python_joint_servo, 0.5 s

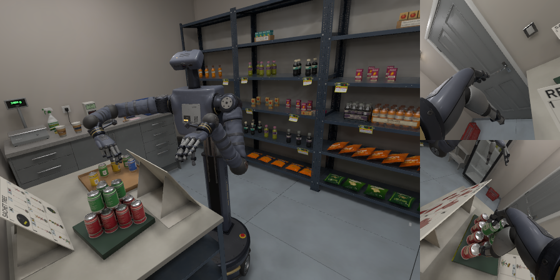R joints 85 60 -83 97 118 -59 -45, 532 -200 268, 4 13 -99, 26 96 13, 62, tips 15 8 124, 24 85 125, 6 85 125, -10 41 66, -22 39 59. L joints 22 15 -4 137 7 -86 13, 539 224 328, 57 0 -82, -82 0 -57, 96, tips 15 12 123, 21 -106 124, 4 -106 125, -13 -107 122, -28 -104 102. Torso joints 802. Base. Camera 1188 694 694, -82 -45 -34, -45 89 -9
right.servo_j([1.492, 1.044, -1.449, 1.700, 2.057, -1.025, -0.791])
right.gripper.move(0.062)
right.move_thumb(0.015, 0.008, 0.124)
right.move_index(0.024, 0.085, 0.125)
right.move_middle(0.006, 0.085, 0.125)
right.move_ring(-0.010, 0.041, 0.066)
right.move_little(-0.022, 0.039, 0.059)
left.servo_j([0.390, 0.257, -0.062, 2.393, 0.119, -1.505, 0.232])
left.gripper.move(0.096)
left.move_thumb(0.015, 0.012, 0.123)
left.move_index(0.021, -0.106, 0.124)
left.move_middle(0.004, -0.106, 0.125)
left.move_ring(-0.013, -0.107, 0.122)
left.move_little(-0.028, -0.104, 0.102)
torso.move(0.802)
base.move(0.000, 0.000, 0.000)

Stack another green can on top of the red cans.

right.servo_j([1.474, 1.433, -1.367, 1.891, 2.215, -1.272, -1.039])
right.move_ring(-0.010, 0.041, 0.065)
left.servo_j([0.388, 0.258, -0.062, 2.394, 0.118, -1.504, 0.232])
